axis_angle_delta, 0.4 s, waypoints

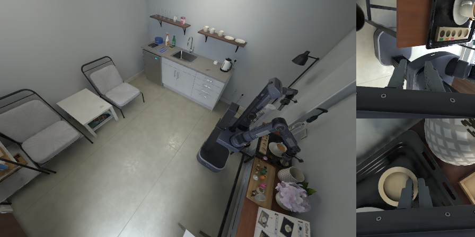R 521 -152 1050, 31 -17 -93, -50 -87 0, 8. L 321 418 1215, 0 -57 -82, 0 -82 57, 31. Base. Camera -259 -1094 2167, -27 55 -79, 83 54 9

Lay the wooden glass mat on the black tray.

right position: 0.1 -0.2 0.0; rotation: 0.24 0.83 -0.50 0.5; gripper: 0.0
left position: 0.0 0.0 0.0
base: 0.0 0.0 0.0
